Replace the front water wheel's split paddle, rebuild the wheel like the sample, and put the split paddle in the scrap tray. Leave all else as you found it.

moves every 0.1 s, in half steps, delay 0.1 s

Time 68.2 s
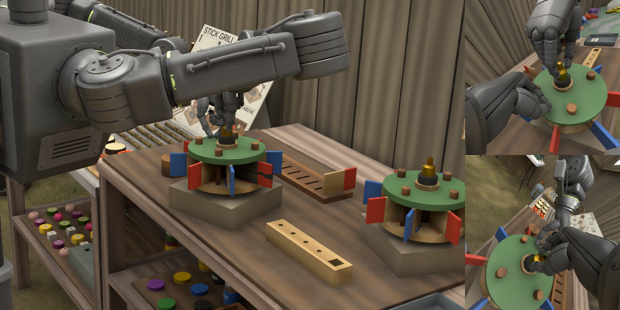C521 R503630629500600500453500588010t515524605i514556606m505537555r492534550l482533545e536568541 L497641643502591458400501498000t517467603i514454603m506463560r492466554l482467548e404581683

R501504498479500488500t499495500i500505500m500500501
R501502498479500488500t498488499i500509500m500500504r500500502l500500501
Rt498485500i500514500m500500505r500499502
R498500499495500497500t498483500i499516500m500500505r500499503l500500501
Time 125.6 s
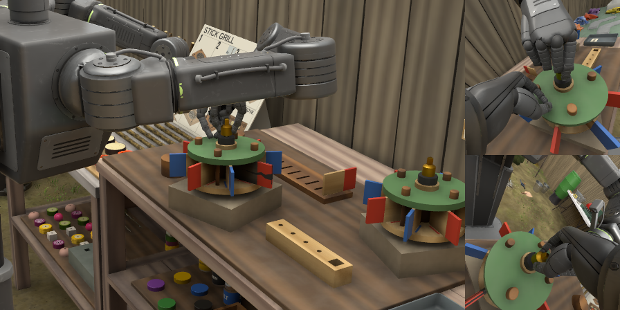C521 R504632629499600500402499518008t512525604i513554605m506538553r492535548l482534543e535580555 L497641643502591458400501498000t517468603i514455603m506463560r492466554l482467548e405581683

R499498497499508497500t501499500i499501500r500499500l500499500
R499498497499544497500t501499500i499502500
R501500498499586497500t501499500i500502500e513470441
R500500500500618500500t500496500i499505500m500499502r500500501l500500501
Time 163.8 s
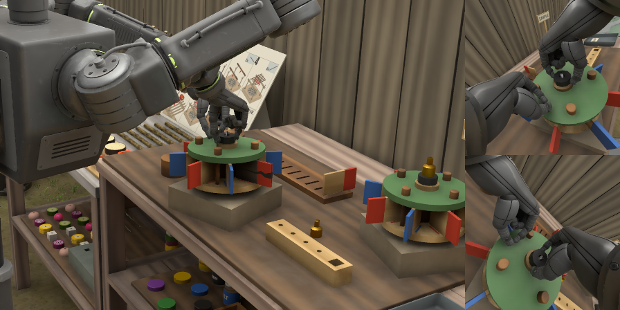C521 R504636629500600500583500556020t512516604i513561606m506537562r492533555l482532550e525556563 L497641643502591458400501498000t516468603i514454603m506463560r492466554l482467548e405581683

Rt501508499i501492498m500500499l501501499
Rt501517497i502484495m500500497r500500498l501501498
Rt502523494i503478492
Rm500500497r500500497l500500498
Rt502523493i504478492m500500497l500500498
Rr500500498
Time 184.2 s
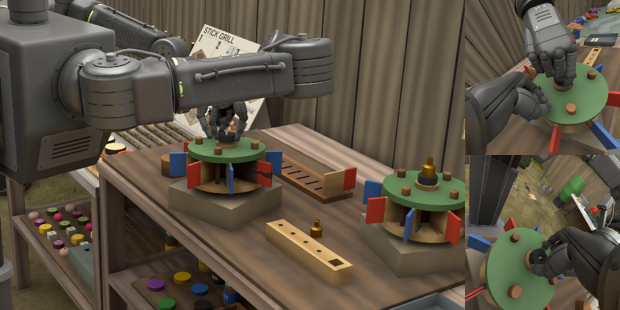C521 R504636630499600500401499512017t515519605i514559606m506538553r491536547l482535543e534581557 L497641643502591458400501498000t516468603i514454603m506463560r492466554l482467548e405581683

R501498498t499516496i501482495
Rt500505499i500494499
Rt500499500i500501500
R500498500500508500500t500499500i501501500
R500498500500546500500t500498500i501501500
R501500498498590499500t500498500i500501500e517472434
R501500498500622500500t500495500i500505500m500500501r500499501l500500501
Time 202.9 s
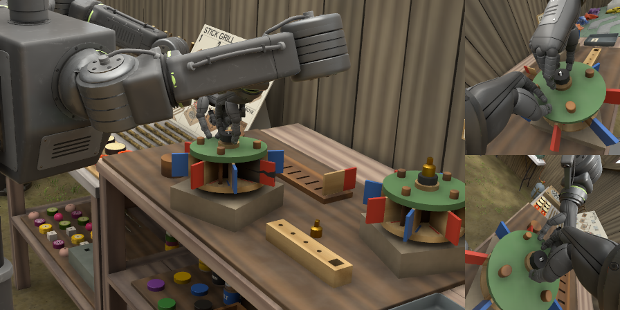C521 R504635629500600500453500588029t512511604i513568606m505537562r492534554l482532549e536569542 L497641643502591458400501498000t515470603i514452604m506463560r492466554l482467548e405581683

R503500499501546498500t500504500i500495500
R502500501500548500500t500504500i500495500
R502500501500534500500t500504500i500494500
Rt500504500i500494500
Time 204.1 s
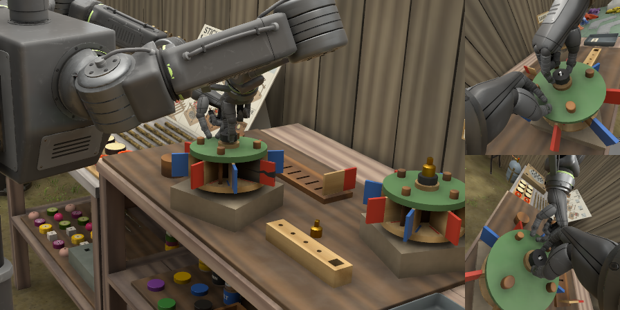C521 R505635630500600500482500598018t512518604i513559605m505537558r492533552l483533547e534562543 L497641643502591458400501498000t515470603i514452604m506463560r492466554l482467548e405581683

hold
Rm500500498r500500498l500500498
R500498500m500500498r500501498l500501498
hold
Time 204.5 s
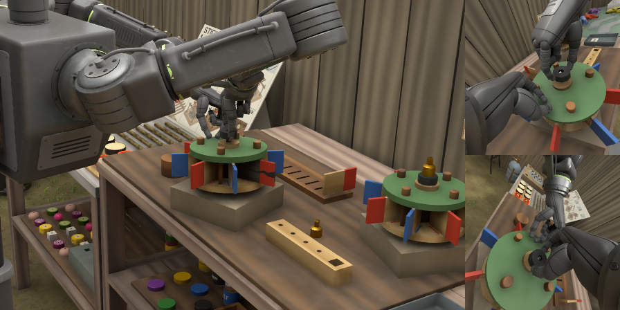C521 R505633629500600500482500598018t513518604i513559605m505537555r492533550l482533545e534561542 L497641643502591458400501498000t515470603i514452604m506463560r492466554l482467548e405581683

hold
R499486502m500501498r500501499l500501499e496488500
R500472500e493482496 L495516497
R500466500
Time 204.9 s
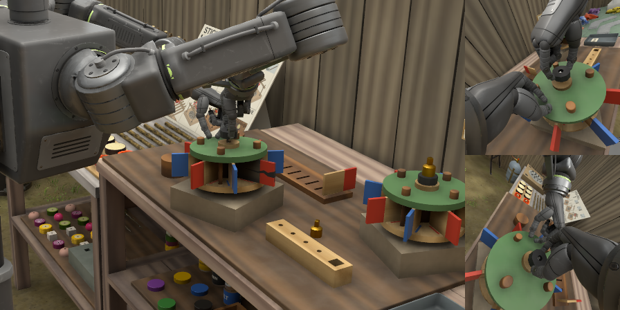C521 R505633629500600500482500598018t513518604i513559605m505537554r492534548l482534544e534560542 L497641643502591458400501498000t515470603i514452604m506463560r492466554l482467548e405581683

R506472497
R551482488500506500500r499501499l500501500 L497504498
R603492478500510500500 L495488497
R640498470500514500500 L491464495501494503500
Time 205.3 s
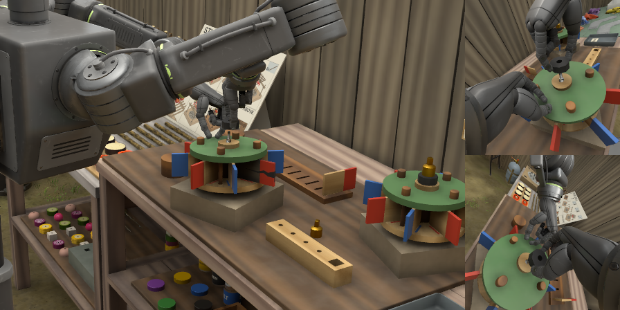C521 R507628629501600500483500599018t513518604i513559605m505538552r492535548l482535543e533558539 L497641643502591458400501498001t515471603i514452604m506463560r492466554l482467548e404581683

R652502465500516500500e516540440 L487446495503486502500e483454497
R653506463500518500500e512538451 L481454496507464504500t500502500i500498500m500500502r500500502l500500501
R643522464500518500500e511540469 L475476495509446505500i500498500
R606540473 L480496495509442505500l500500501
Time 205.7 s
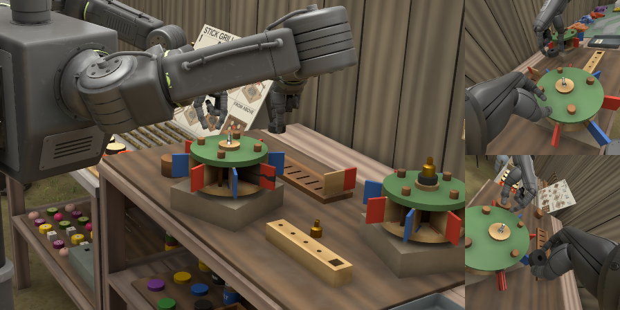C521 R533628624500600500492500600018t513518604i513559605m505538552r491536547l482535543e536565528 L495634643504592460401499490006t513474604i513447605m506463561r492466554l482467549e402575683

R559538486499506497500 L488500497505460503500l500500501
hold
Rt500512498 Lr500501500
hold
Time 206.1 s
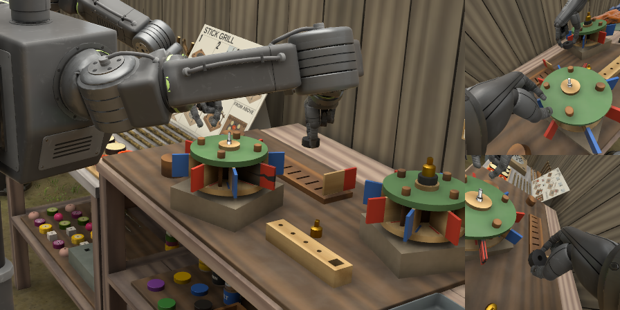C521 R547634620500600500497500600018t513518604i513559605m505538552r491536547l482535543e537570526 L493634642511593465407498464008t513475604i513446605m506463562r492466555l482467550e401571683

R497500498 Lt500502501i500498500
R505532496 L492502498503484502500t500505501i500495500
R515580495500502500500 L483506497507460504500i500496500
R516622496e510558527 L477508496509440505500
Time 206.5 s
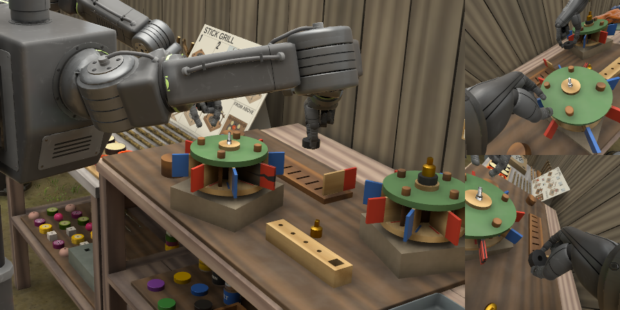C521 R547635620500600500497500600018t512518604i513559605m505538552r491536547l482535543e538571526 L493634642512593466407498462011t513477605i513444605m506463562r492467555l482467550e401571683

R509640496e508562530 L477508496511432504500
R502632497e506562534 L477508496511430504500
R498614496e503556532 L475508495511432504500e568480479
R498588499e501546526 L480506495510448503500e558472480
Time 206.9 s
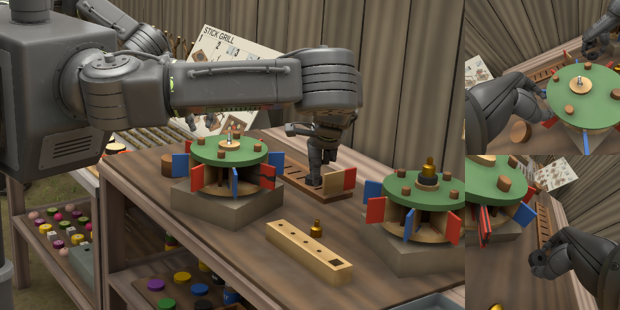C521 R549657620500600500498500600018t512518604i513559605m505538552r491536547l482535543e539581531 L489635642519595477428498431015t513480605i513442605m506463562r492467555l482467550e406573682

R498564499e500536521 L488504497507470504500e538476485
R498544499 L494502499503488502500e518488492
R496532500 L496500500
R496520500
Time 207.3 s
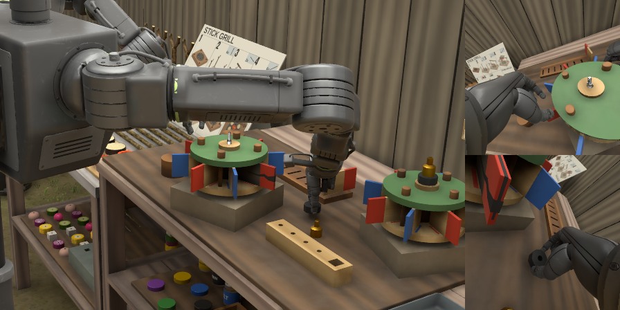C521 R549670620500600500498500600018t512518604i513559605m505538552r491536547l482535543e539587534 L487636642522597486446500416015t513480605i513442605m506463562r492467555l482467550e414569679

hold
R498502499
hold
hold
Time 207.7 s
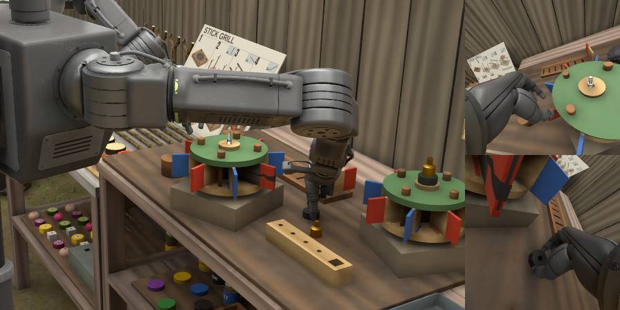C521 R549673620500600500498500600018t512518604i513559605m505538552r491536547l482535543e539589535 L487636642522597486446500416015t513480605i513442605m506463562r492467555l482467550e414569679

hold
hold
R496498500 L497500501
L497502501
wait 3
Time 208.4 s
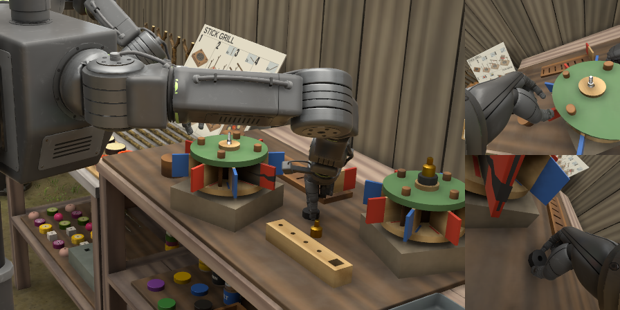C521 R549673620500600500498500600018t512518604i513559605m505538552r491536547l482535543e539589535 L487637642522597486446500416015t513480605i513442605m506463562r492467555l482467550e414569679

R497496498t501509499i501493499 Lt500503500i500497500
Rt500502500i500498500 Lt500508500i500491500
Rt500499500i500501500 Lt500513500i500487500
R497500501t500498500i500501500
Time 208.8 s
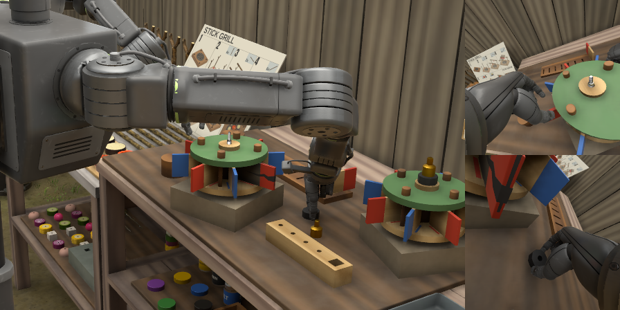C521 R549672620500600500498500600019t512517605i512560605m505538552r491536547l482535543e539589535 L487637642522597486446500416022t513485605i513436605m506463562r492467555l482467550e414569679

Rt500498500i500502500
R497498501t500498500i500502500
R497484498t500494500i500507500m500499502r500500501l500500501
R497464498t501491500i500510500m500499505r501497503l501498504
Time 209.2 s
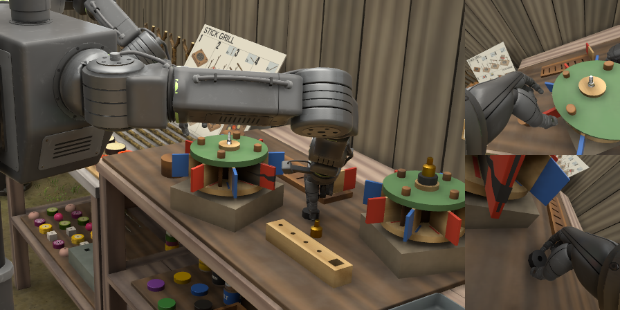C521 R549672620500600500498500600023t512515605i512562605m505538552r491536547l482535543e539589535 L487637642522597486446500416035t513493605i513428605m506463562r492467555l482467550e414569679

R497420498i500509500r500499505l500499503
R497380498m500500505r500499503l501498504e499438474
R498350499m500500505r500500502l500499503e496428467
R494344499m500500505r500500502e492426470
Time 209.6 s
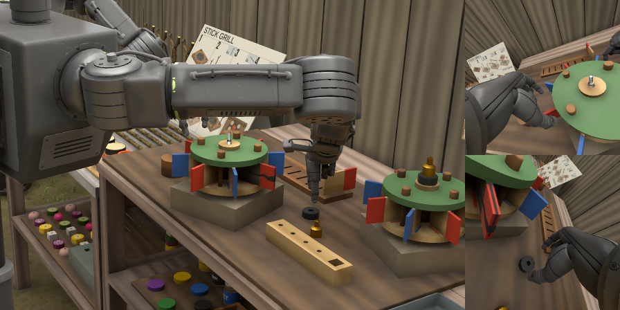C521 R549658620501600500498500600036t512506605i512572605m505537558r491534551l482533547e539583532 L487637642522597486446500416035t513494605i513428605m506463562r492467555l482467550e414569679

R481354496501506503500
R465374493501516505500r500500502l501500501
R449416489504536514500r500500502l501500501e490464464
R437460485507556520500e494488466
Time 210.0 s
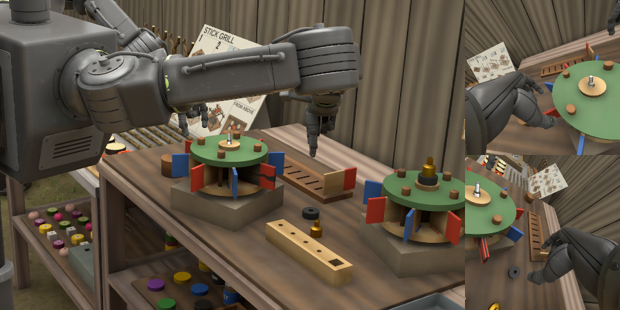C521 R546634619499600501504499600036t512506605i512572605m505537562r492534554l482533549e537570525 L487637642522597486446500416035t513494605i513428605m506463562r492467555l482467550e414569679

R425498482508570526500r500500502l500500501e498508471
R417516480508574526500r500500501e501518478
R410526480510576527500
R414526481511572525500
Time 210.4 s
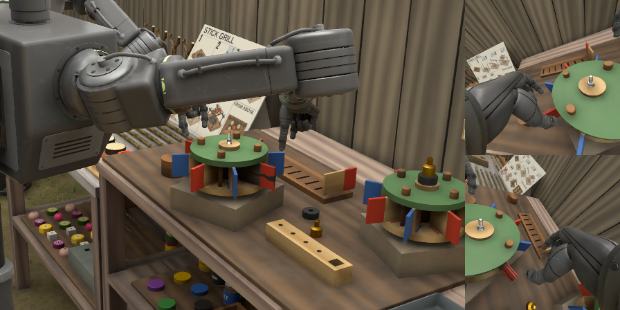C521 R532633616487599508543498590036t512506605i512572605m505537562r492534555l482533550e537569519 L487637642522597486446500416035t513494605i513428605m506463562r492467555l482467550e414569679

R440518488509552517500
hold
hold
hold
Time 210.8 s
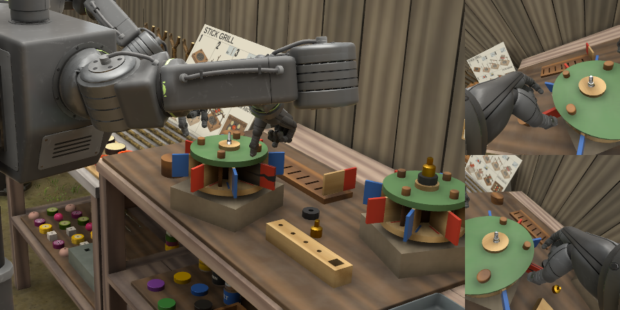C521 R523636615482597517566499575036t512506605i512572605m505537562r492534555l482533550e537574519 L487637642522597486446500416035t513494605i513428605m506463562r492467555l482467550e414569679

hold
R497498498 Li505500500
hold
hold
hold
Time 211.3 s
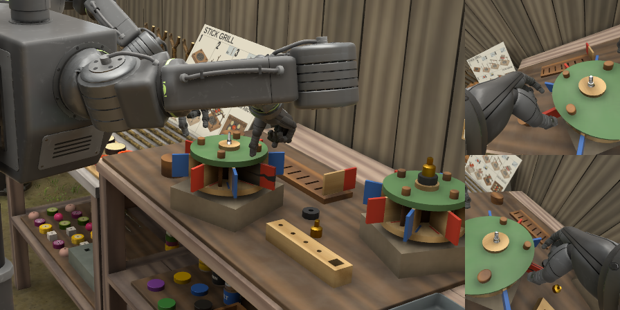C521 R523636615481597517566500575036t512506605i512572605m505537562r492534555l482533550e537574519 L487637642522597486446500416035t513494605i517428605m506463562r492467555l482467550e414569679

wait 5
Rt500501500i502500500
hold
Ri502500500
Ri502500500
Ri502500500
Ri502500500
Ri502500500
hold
hold
R498512499 L499512497e509496496
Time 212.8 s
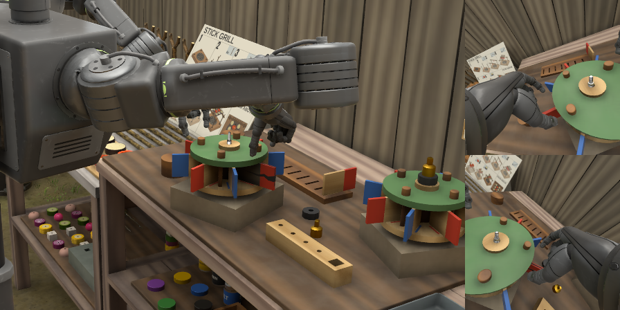C521 R523636615481597517566500575035t513507605i517572605m505537562r492534555l482533550e537574519 L487637642522597486446500416035t513494605i518428605m506463562r492467555l482467550e414569679

R496526500 L500526496e518494492
R493534500 L503532495e524500491
R492530502 L504528493e519504495
R489518503 L507518492
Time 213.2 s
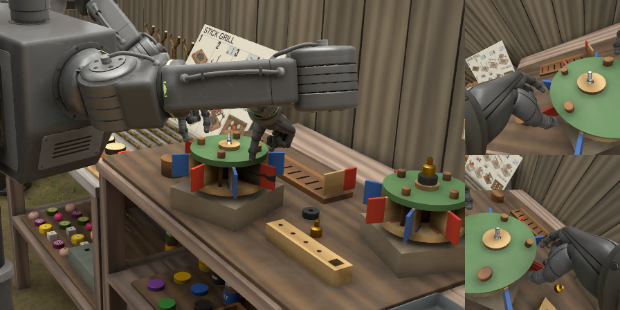C521 R523640615481597517566500575035t513507605i518572605m505537562r492534555l482533550e538576520 L487640642522597486446500416035t513494605i518428605m506463562r492467555l482467550e416568678

R487508506 L508510491
R486502508 L508502491
R486500508 L508500491
R490500506 L506500494t501499499
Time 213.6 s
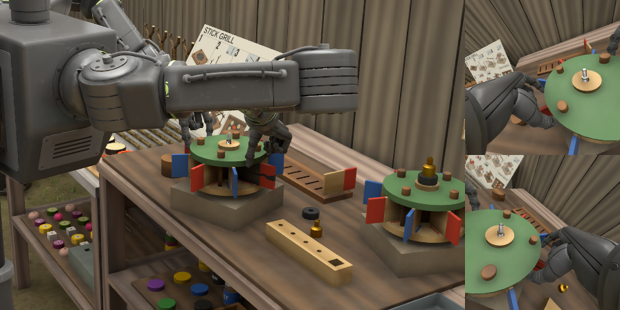C521 R521642616481597517566500575036t512507605i517572605m505537562r492534555l482533550e538577523 L489643641522597486446500416035t512494605i518428605m506463562r492467555l482467550e419569677

Ri502498500 L503500495
Rt503501500i502496500 Lt503497499i501502500
Ri502495500 Lt504496500i502504501
Rt504502500i502495500 Lt505494501i503505501
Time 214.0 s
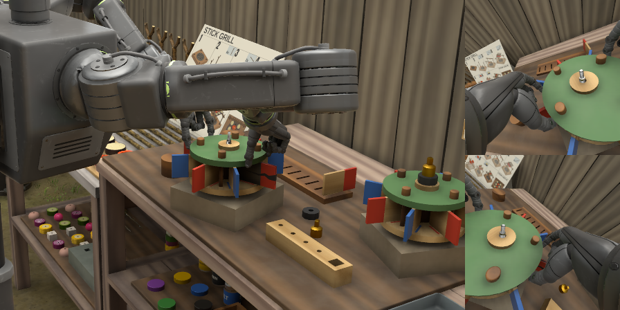C521 R521643616482597517567499574037t510506604i516573605m505537562r492534555l482533550e538577523 L489643640522597486446500416037t510494603i517426605m506463562r492467555l482467550e420570677

R493498500 Lt506494502i503507501
R493490500 L501492498e502488497
R493482500 L501482498e502476492
R495470501 L500470496e500458488
R493460500 L500460496e495456488
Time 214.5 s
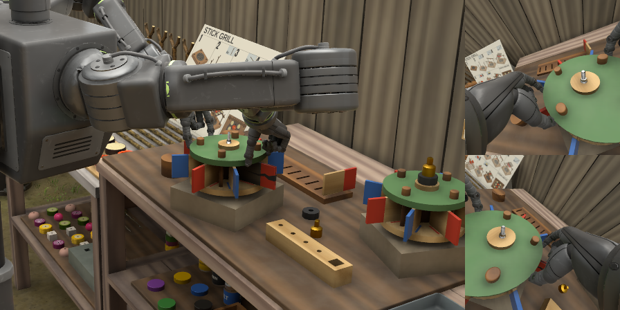C521 R521641616482597517567500574037t510506604i516573605m505537562r492534555l482533550e538576523 L489642641522597487446500416034t510492605i518428606m506463562r492467555l482467550e420566676

R493442500e494466494 L500442496e487454490
R492426502e492458493 L500426496e477452492
R494414503e490454490 L500414496e473448491
R494410503e488456489 L500410496e473436482
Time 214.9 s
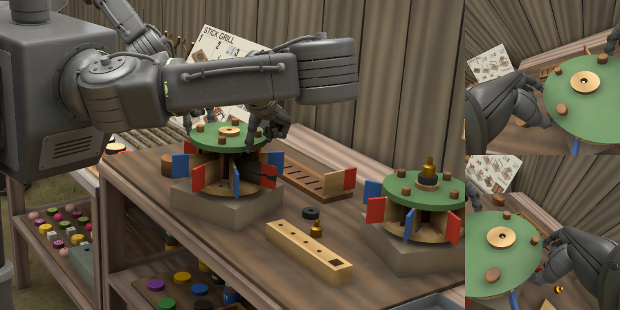C521 R521633616482597517567499574037t510506604i516573605m505537562r492534555l482533550e537572521 L489634640522597487446500416034t510492605i518429606m506463562r492467555l482467550e418560675

R493408500e488458489 L502408497e471426474
R493414500e489462491 L502412497e471434474
R493438500 L500438496
L500466496
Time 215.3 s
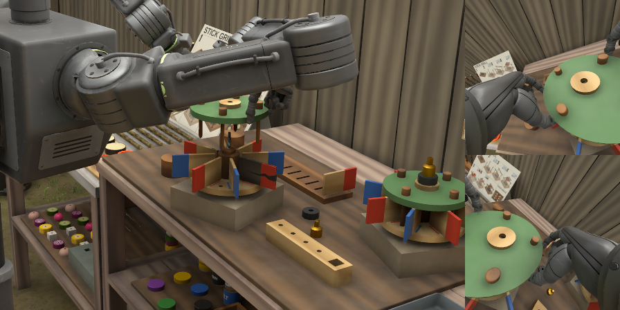C521 R520618616482597517567500574037t510506604i516573605m505537562r492534555l482533550e535565519 L489619640522597487446500416033t510492605i518429606m506463562r492467555l482467550e413549671

R494488503
hold
hold
hold
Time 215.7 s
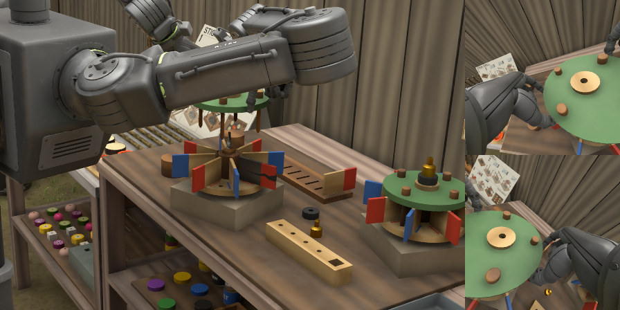C521 R521614616482597517567500574037t510506604i516573605m505537562r492534555l482533550e535563519 L489615640522597486446500416033t510492605i518429606m506463562r492467555l482467550e411546670

R489496547 L497496542
R487496594501498503500 L493496588500502500500
R483498633 L491496628e422532536
R481498646 L488498641e425532531
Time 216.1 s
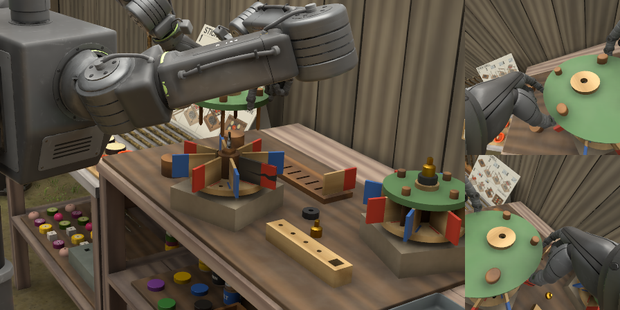C521 R520614622481597517567500575037t510506604i516573605m505537562r492534555l482533550e535562525 L489614646521597487446500416033t510492605i518429606m506463562r492467555l482467550e407548673

R480498643502500501500 L489496639e433530524
R481496637 L489494632e443530518
R482496635 L490494630502500501500
R483498638e455516631 L491496631
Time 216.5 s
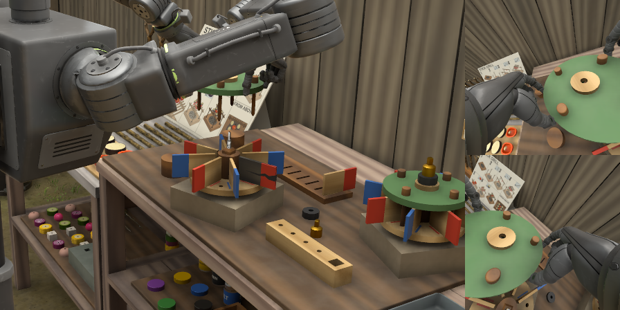C521 R518614646480597516567501574037t510506604i516573605m505537562r492534555l482533550e533560549 L487614670521597486446499416033t510492605i518429606m506463562r492467555l482467550e394553678

R484512636e448526627 L491510631
R484534629503500502500e446540619 L491532624e486554520
R484566604e452554599 L492566599
R488596574 L495596569
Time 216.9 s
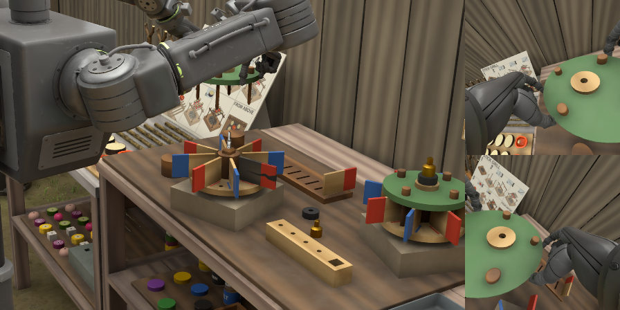C521 R517616669480597516567502574037t510506604i516573605m505537562r492534555l482533550e525564570 L485616693520597486446499416033t511492605i518429606m506463562r492467555l482467550e389559680

R490620541 L500620537
R494628518 L503628511
R495626504e491572525 L504626498e527572513
R494618499503498499500e488566521 L502616492e524572511
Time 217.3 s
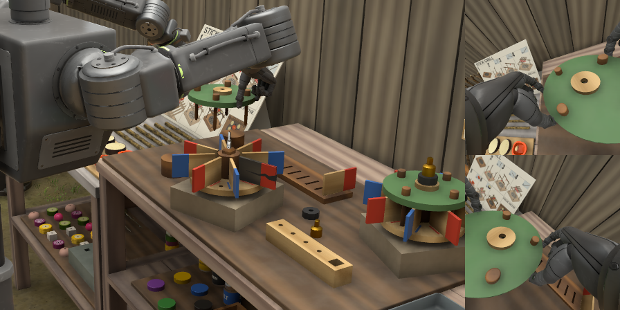C521 R516635679479596517567501574037t510506604i516573605m505537562r492534555l482533550e520576580 L484635704520597486446499416033t511492605i518429606m506463562r492467555l482467550e390570683

R494594499 L501594494e519556507
R494572499 L501572494
R494550499 L502550492
R494536499 L502536492
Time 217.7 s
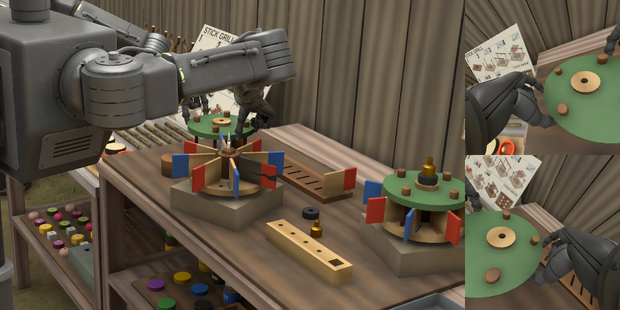C521 R516653679480596517567501574037t510506604i516572605m505537562r492534555l482533550e519585583 L484653704520597486446499416033t511492605i518429606m506463562r492467555l482467550e393580684

R494520499 L504520493
hold
L504500493
hold
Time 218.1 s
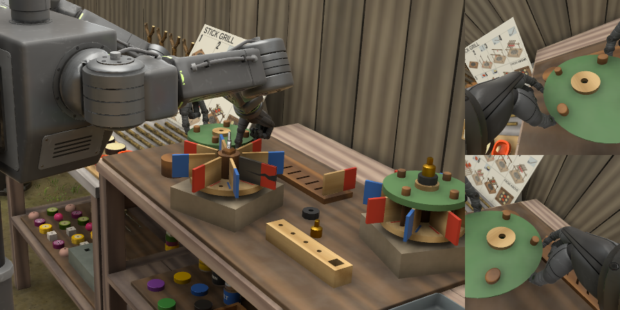C521 R516658679480596518567501574037t510506604i516572605m505537562r492534555l482533550e518588583 L484658704520597487446499416033t511492605i518429606m506463562r492467555l482467550e394583685

hold
R499498495t502500500i501500500 L499498497t502501500i500499500
R505498491t501500500i500500501 L495496501t499500500i500501500
R509494489t500499500i500501500 L488494505t500501500i500499500
R512486486t499498500i500501500 L485484505t500502500i500498500
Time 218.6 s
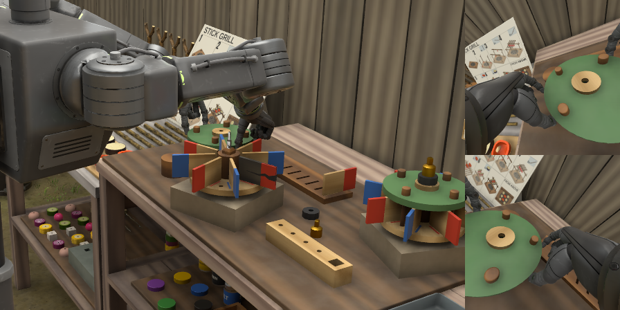C521 R516658679479596518566500575037t510505604i516573605m505537562r492534555l482533550e519589583 L484658704520597486446500416033t510492605i518429606m506463562r492467555l482467550e394583685

R512452486t500496500i499504500 L485452505t501502500i499496500
R510422490t502497500i498504500e511452485 L490422506t501503500i497496500
R505428491i497502500 L495428501t502503499i496497499
R501458494 Lt501503499i496498499
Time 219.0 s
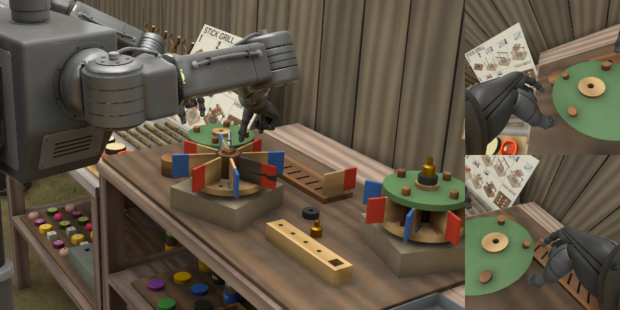C521 R518648677480596518566500575042t511502604i514577605m505537562r492534555l482533550e521582580 L482648705521597487446500416038t511495605i515425606m506463562r492467555l482467550e389579684

R500486496
Lt501502500
hold
L499498497
